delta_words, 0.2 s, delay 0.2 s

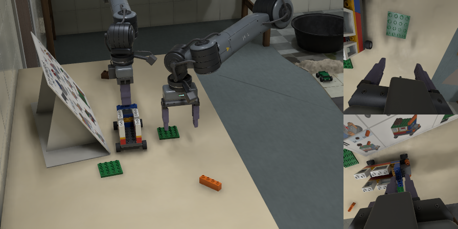R -164 806 1508, 0 100 0, -16 0 99, 23. L 4 838 1403, 0 100 0, 99 0 16, 77. Base. Camera 925, -1 50 87, 100 3 0

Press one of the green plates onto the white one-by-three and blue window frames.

R left 21 away 76 ccw 13 open 19 L left 17 down 9 away 34 B500500500
